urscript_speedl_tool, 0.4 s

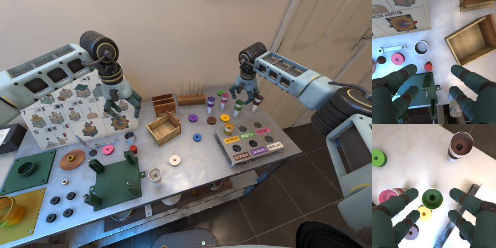R 265 452 543, 18 97 19, 74 -1 -67, 43, tips 19 -30 131, 19 30 131, -19 30 131, -19 -30 131. L -212 381 375, 0 100 0, 99 0 14, 48, tips 19 32 131, 19 -32 131, -19 -32 131, -19 32 131. Base. Head -8 50. Camera 1420, 0 77 64, 100 0 0

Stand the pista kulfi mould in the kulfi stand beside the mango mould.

speedl(in_tool([-0.009, -0.007, 0.052, 0.00, 0.00, 0.00]), a=5) # right
rq_move(155) # right
set_thumb([0.000, 0.000, 0.000]) # right
set_index([0.000, 0.000, 0.000]) # right
set_middle([0.000, 0.000, 0.000]) # right
set_ring([0.000, 0.000, 0.000]) # right
speedl(in_tool([0.000, 0.000, 0.000, 0.00, 0.00, 0.00]), a=5) # left
rq_move(145) # left
set_thumb([0.000, 0.000, 0.000]) # left
set_index([0.000, 0.000, 0.000]) # left
set_middle([0.000, 0.000, 0.000]) # left
set_ring([0.000, 0.000, 0.000]) # left
set_base([0.000, 0.000, 0.000])
set_head([0.00, 0.00])
